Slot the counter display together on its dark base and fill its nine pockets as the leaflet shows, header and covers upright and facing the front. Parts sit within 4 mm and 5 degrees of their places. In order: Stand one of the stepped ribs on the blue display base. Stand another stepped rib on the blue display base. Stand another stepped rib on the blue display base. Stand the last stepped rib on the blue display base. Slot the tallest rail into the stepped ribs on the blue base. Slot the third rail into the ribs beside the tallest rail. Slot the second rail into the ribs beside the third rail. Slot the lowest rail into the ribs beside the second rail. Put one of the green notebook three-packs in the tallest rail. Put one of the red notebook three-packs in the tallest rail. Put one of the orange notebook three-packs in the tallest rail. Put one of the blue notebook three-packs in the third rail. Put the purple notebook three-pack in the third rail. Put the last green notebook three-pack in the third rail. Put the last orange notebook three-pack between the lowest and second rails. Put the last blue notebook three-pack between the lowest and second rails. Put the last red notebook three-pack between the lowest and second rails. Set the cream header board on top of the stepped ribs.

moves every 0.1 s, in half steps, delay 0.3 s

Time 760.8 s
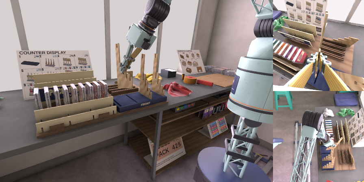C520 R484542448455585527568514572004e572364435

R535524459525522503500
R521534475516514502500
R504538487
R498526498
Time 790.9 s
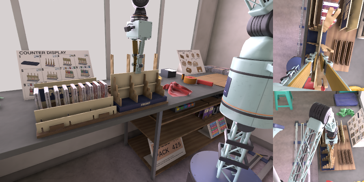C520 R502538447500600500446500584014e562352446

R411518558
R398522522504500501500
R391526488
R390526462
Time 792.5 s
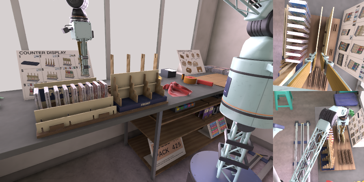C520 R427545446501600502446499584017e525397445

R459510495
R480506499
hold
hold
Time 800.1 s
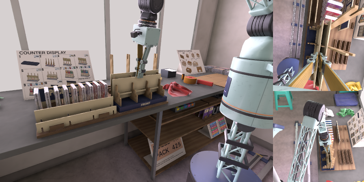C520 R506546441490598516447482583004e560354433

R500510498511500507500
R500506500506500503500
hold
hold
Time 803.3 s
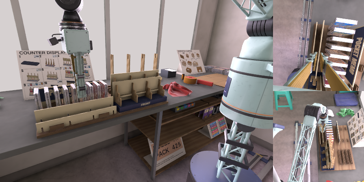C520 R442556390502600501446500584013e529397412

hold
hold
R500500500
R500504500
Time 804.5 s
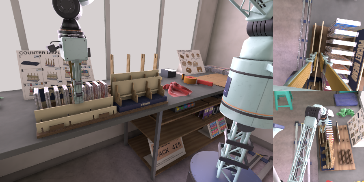C520 R440563390500600500446500584013e527401411

R500500500500500500487
hold
hold
hold
hold
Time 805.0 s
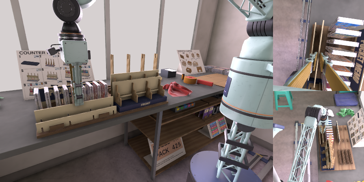C520 R440565390500600500446500584013e526402411

hold
R500496500
R500476500
R500448500
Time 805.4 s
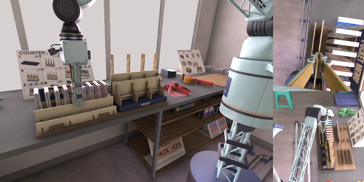C520 R440565390500600500446500584004e526403411

R500416502
R503402504
R515404508
R530420516
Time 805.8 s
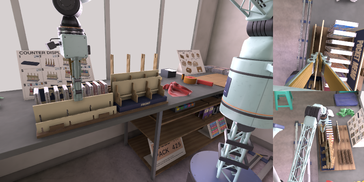C520 R440558390499600500446500584004e528399412

R555450531
R575474545
R590492553
R596498556
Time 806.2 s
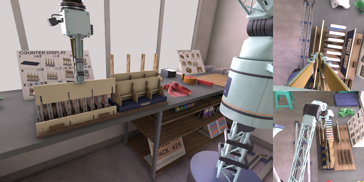C520 R444540392499600500446499584004e536386414

R598500557
R598500557
R598500557
R597500558
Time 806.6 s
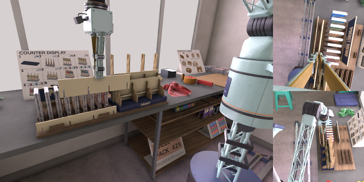C520 R463538403498600499446499584004e545371420

R597500558
R597500558
R598502557
R595502558
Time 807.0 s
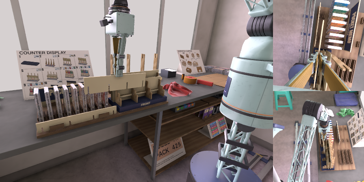C520 R483538416498600499446500584004e554361427

R584504555
R567506552
R538512541
R514512528
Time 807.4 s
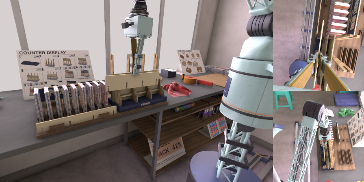C520 R503538428498600499446500584004e562352434

R500508514
R499502506
hold
hold
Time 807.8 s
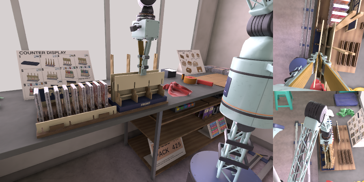C520 R510541435500600499446501584004e563350439

R498506500
R498516500
R496528503
R496536503
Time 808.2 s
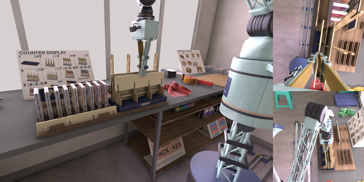C520 R510541436500600500446500584004e563351439

R498542502500500502500
R500540500505500505500
R502530502509500507500
R502516500511500509500
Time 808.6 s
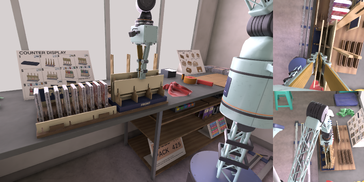C520 R509547436501600500446500584004e559355439

R500510500513500508500
R500508498515500508500
R500510498515500506500
R500508498515500506500
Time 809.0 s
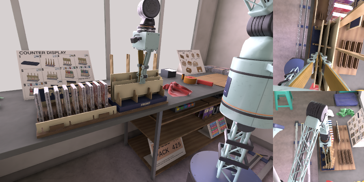C520 R509553436496600505446493584004e555358436

R500510500513500506500
R500508500513500508500
R500510500515500508500
R502514500517500508500
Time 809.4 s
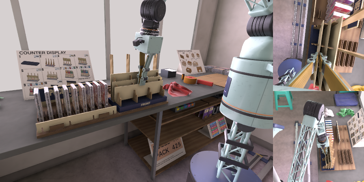C520 R510555436491599514447483583004e555359430

R500518498517500508500
R498514498513500508500
R498510500509500505500
hold
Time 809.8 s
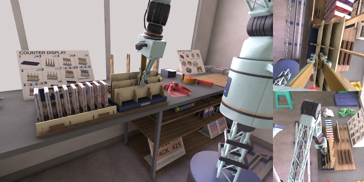C520 R510557435485596523448473581004e553362423

hold
R498508502498500500510
R498508502500500500505
hold
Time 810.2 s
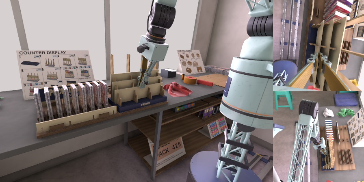C520 R510558435482594528449467579005e553364418

hold
R500496500
R501486496
R503472492500500500505
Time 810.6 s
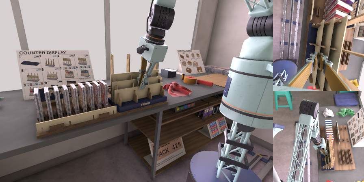C520 R510559435483595528449467580011e552364419

R506448481
R502434469
R475450451
R443482433
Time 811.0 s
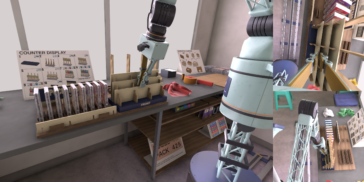C520 R510555434482594528449467579013e554362418

R419512424
R415518421498500498500
R413518423
R411522425
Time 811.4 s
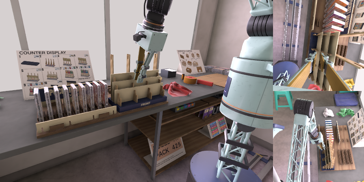C520 R503547423482594528449467580016e561357414

R412530427
R408534432496500503500
R406538434
R407538438496498503500
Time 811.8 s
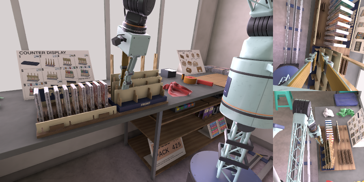C520 R486551407484595527449469580016e554366405

R407538438
R405536440497498504500
R412534443
R423528450
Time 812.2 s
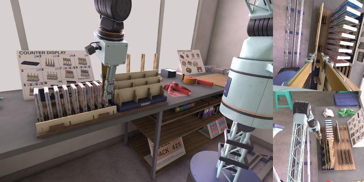C520 R467559393486595527448470580016e544381397

R443520463497498506500
R461512477
R481506490
hold
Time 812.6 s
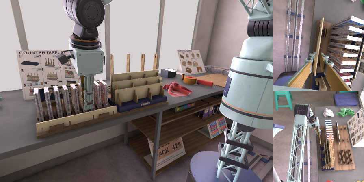C520 R450565381487596526448471580016e536396391

hold
hold
hold
hold
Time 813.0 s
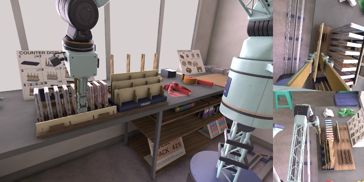C520 R447566379485596525448471580016e535400390

R498508502
R497516504
R495528509
R493532509
